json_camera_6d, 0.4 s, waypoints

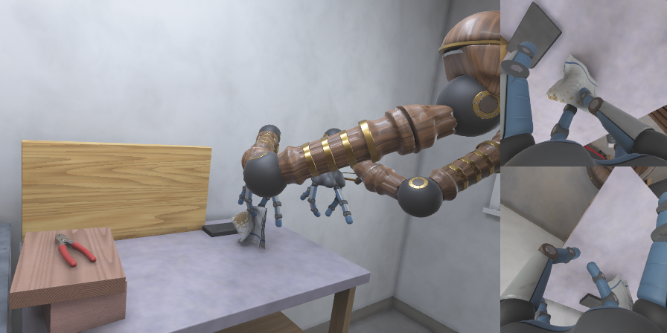R 280 175 1288, -11 98 16, -91 -3 -42, 26, tips 0 -23 179, 145 0 158, 0 23 179, -146 0 158. L 31 166 1244, -13 97 20, 80 -1 59, 0, tips 0 1 180, 116 0 177, 0 -18 180, -115 0 177. Camera 1385, 11 -98 -16
{"right": {"position": [0.280, 0.175, 1.288], "rotation": [0.410, 0.192, -0.892, -0.906, -0.029, -0.423], "gripper": 0.026, "thumb": [0.000, -0.023, 0.179], "index": [0.145, 0.000, 0.158], "middle": [0.000, 0.023, 0.179], "ring": [-0.146, 0.000, 0.158]}, "left": {"position": [0.031, 0.166, 1.244], "rotation": [-0.579, -0.238, 0.780, 0.805, -0.011, 0.594], "gripper": 0.000, "thumb": [0.000, 0.001, 0.180], "index": [0.116, 0.000, 0.177], "middle": [0.000, -0.018, 0.180], "ring": [-0.115, 0.000, 0.177]}}

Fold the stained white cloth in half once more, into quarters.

{"right": {"position": [0.280, 0.175, 1.288], "rotation": [0.410, 0.193, -0.891, -0.906, -0.029, -0.423], "gripper": 0.026, "thumb": [0.000, -0.023, 0.179], "index": [0.145, 0.000, 0.158], "middle": [0.000, 0.024, 0.179], "ring": [-0.146, 0.000, 0.157]}, "left": {"position": [-0.011, 0.122, 1.207], "rotation": [-0.579, -0.235, 0.780, 0.804, -0.009, 0.594], "gripper": 0.000, "thumb": [0.000, -0.032, 0.157], "index": [0.116, 0.000, 0.177], "middle": [0.000, 0.028, 0.144], "ring": [-0.116, 0.000, 0.177]}}
